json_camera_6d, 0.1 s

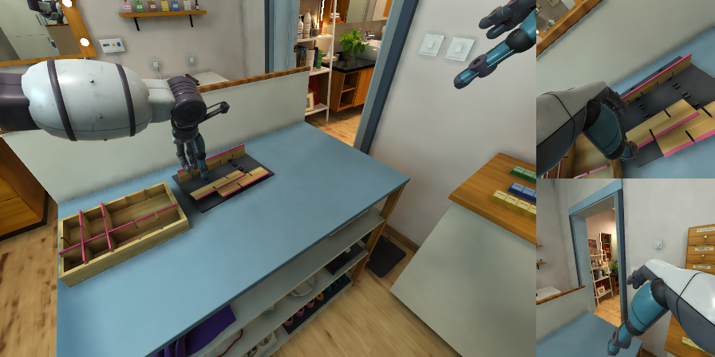R 344 -210 367, -30 12 95, 57 -77 28, 119, tips 21 -14 152, 30 130 154, 6 130 155. L -225 -31 726, 12 86 49, 65 31 -70, 66, tips 21 -15 153, 30 -101 155, 5 -101 154. Base. Camera 1397, 0 -77 -63
{"right": {"position": [0.344, -0.210, 0.367], "rotation": [-0.765, -0.623, -0.165, 0.571, -0.773, 0.276], "gripper": 0.119, "thumb": [0.021, -0.014, 0.152], "index": [0.030, 0.130, 0.154], "middle": [0.006, 0.130, 0.155]}, "left": {"position": [-0.225, -0.031, 0.726], "rotation": [0.754, -0.397, 0.522, 0.646, 0.309, -0.698], "gripper": 0.066, "thumb": [0.021, -0.015, 0.153], "index": [0.030, -0.101, 0.155], "middle": [0.005, -0.101, 0.154]}, "base": [0.000, 0.000, 0.000]}

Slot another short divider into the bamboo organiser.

{"right": {"position": [0.344, -0.210, 0.367], "rotation": [-0.765, -0.622, -0.167, 0.570, -0.774, 0.276], "gripper": 0.119, "thumb": [0.021, -0.014, 0.152], "index": [0.030, 0.130, 0.154], "middle": [0.006, 0.130, 0.155]}, "left": {"position": [-0.220, -0.027, 0.733], "rotation": [0.749, -0.411, 0.520, 0.651, 0.307, -0.695], "gripper": 0.066, "thumb": [0.021, -0.014, 0.153], "index": [0.030, -0.101, 0.155], "middle": [0.005, -0.101, 0.154]}, "base": [0.000, 0.000, 0.000]}
